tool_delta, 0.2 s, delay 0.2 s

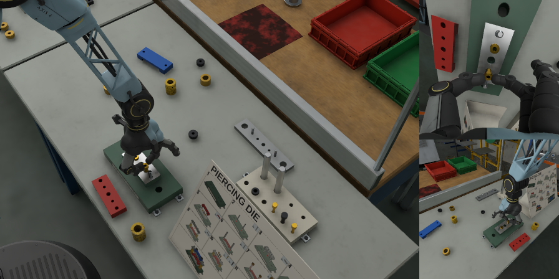R -182 1188 786, 1 100 -6, 68 3 74, 11, tips 0 -20 158, 30 96 176, 0 14 160, -30 96 176. Base. Camera 2118, 0 80 59, 100 0 0

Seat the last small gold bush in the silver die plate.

R499500504500500500489t500506497i500500500m500491496r500500500
